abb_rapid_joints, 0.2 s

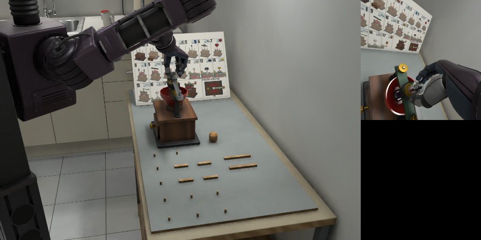R joints 124 36 -127 125 65 -59 92, 474 -88 241, -2 -1 -100, 100 7 -2, 32, tips 13 16 104, 21 61 105, 6 61 105, -8 35 49, -18 33 45. Torso joints 685. Base. Camera -318 -889 656, 63 62 -46, 70 -72 0
MoveAbsJ [124.3,36.2,-126.5,124.9,65.1,-59.2,91.9], vmax, fine, tool0;
g_MoveTo 32.4;
Set_thumb [12.9,16.0,104.5];
Set_index [20.8,60.7,105.2];
Set_middle [5.6,61.3,105.5];
Set_ring [-8.5,35.1,49.0];
Set_little [-17.8,33.4,44.5];
Set_torso [685.2];
Set_base [0.0,0.0,0.0];

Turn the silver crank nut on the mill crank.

MoveAbsJ [122.8,44.4,-126.3,121.5,73.8,-41.3,52.1], vmax, fine, tool0;
g_MoveTo 32.3;
Set_thumb [12.9,17.0,104.5];
Set_index [19.8,61.1,105.2];
Set_middle [5.6,62.2,105.4];
Set_ring [-8.6,34.8,51.5];
Set_little [-17.8,32.4,48.5];
Set_base [0.0,0.1,0.0];
